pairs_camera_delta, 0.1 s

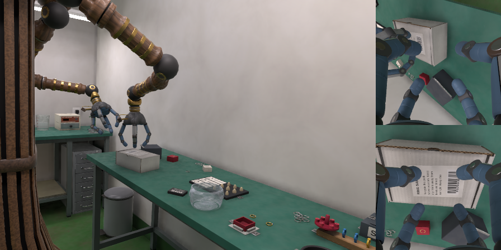R -298 103 1560, -1 99 12, -16 -12 98, 83, tips 0 -50 179, 51 1 179, 1 53 180, -50 0 179. L -479 20 1664, 46 84 -29, -89 44 -12, 80, tips 0 50 179, 50 0 179, 0 -50 179, -50 0 179. Base. Camera 1270, 6 -99 -12

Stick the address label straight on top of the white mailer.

R: position x=+26 y=-17 z=-43 rotation rx=+0.4 ry=-6.4 rz=+0.4 grip=-3 thumb thumb_x=+0 thumb_y=+0 thumb_z=+0 index index_x=-1 index_y=+0 index_z=+0 middle middle_x=-1 middle_y=-2 middle_z=-1 ring ring_x=+0 ring_y=+0 ring_z=+0 | L: position x=+1 y=+0 z=-1 rotation rx=+0.1 ry=+0.0 rz=+0.0 grip=+1 thumb thumb_x=+0 thumb_y=+0 thumb_z=+0 index index_x=+0 index_y=+0 index_z=+0 middle middle_x=+0 middle_y=+0 middle_z=+0 ring ring_x=+0 ring_y=+0 ring_z=+0 | base forward=+0 left=+0 turn_left=+0.0
